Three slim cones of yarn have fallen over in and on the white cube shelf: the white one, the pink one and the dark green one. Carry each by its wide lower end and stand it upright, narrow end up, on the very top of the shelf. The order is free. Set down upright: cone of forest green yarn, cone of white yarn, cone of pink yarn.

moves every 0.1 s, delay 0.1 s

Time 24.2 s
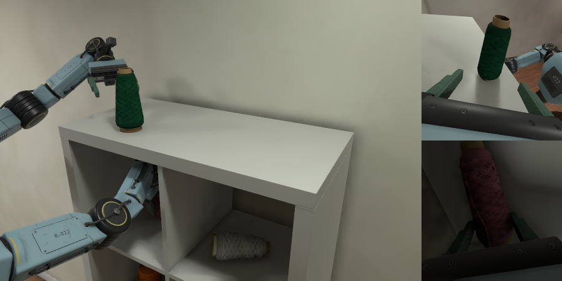C522 R451665510503594533458531414071e437620418 L430562501544546422412502452110e354577510

R486501481489499505500
R490502486491499504500
R494502492494499502539
R497501496
hold
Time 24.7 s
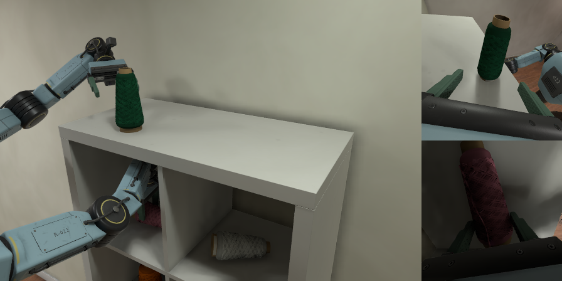C522 R445665501495599515459511410071e436619419 L430562501544546422412502452110e354577510

hold
hold
hold
hold
hold
R499505503503500504500
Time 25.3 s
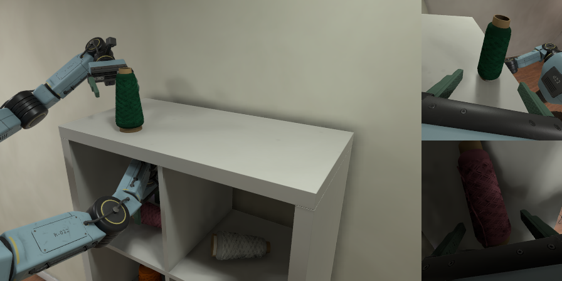C522 R445665501495599514459511409110e436619419 L430562501544546422412502452110e354577510

R498510505506500507500
R497512505506499508500
R495511505505499507500
R495510505504499506500
R496508503504499506500
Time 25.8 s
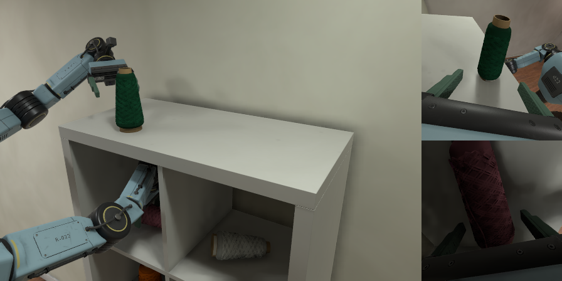C522 R443670503484596522458514410110e437623417 L430562501544546422412502452110e354577510

R498504502
hold
hold
R500500500500500500496
hold
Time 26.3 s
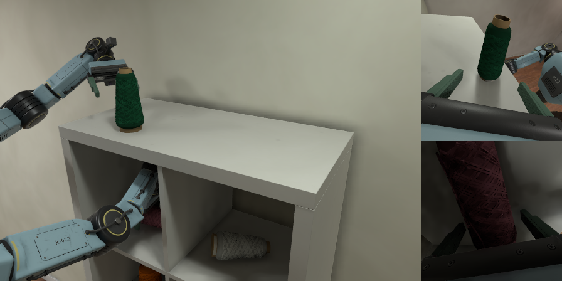C522 R442672504479595525459515410110e436624417 L430562501544546422412502452110e354577510

hold
R500500499500500500496
hold
R500501500500500500496
hold
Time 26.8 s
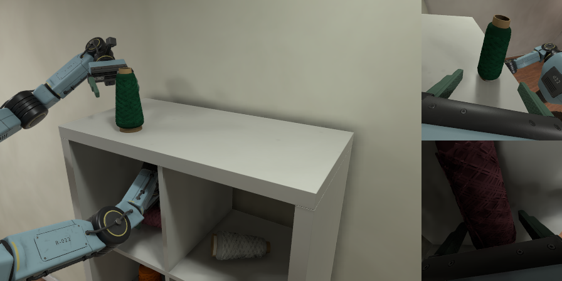C522 R442672504479595525459515410102e437624417 L430562501544546422412502452110e354577510

R500500500500500500496
hold
R500500500500500500496
hold
R500500500500500500496
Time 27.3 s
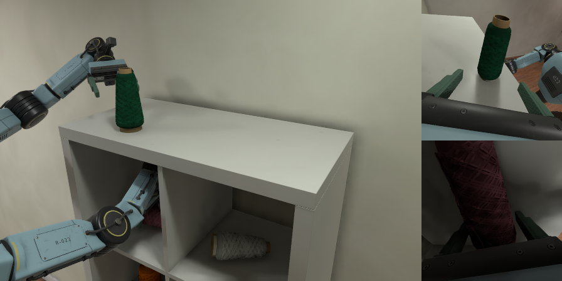C522 R442672504479594525459515410090e437624417 L430562501544546422412502452110e354577510

R500500500
R500500500500500500496
hold
R500500500500500500496
hold
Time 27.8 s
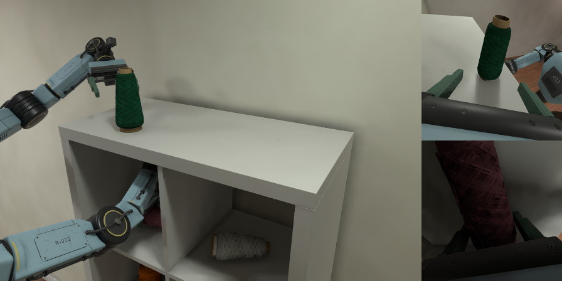C522 R442672504479594525459515410082e437624417 L430562501544546422412502452110e354577510

R500500500500500500496
hold
R500500500500500500496
hold
R500500500500500500496
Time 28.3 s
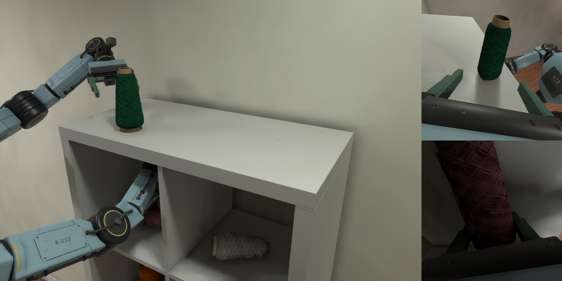C522 R442672504479594525459515410073e437624417 L430562501544546422412502452110e354577510

R500498500
R499486499501501500500
R499476498502501499500
R499482498502500499500
hold
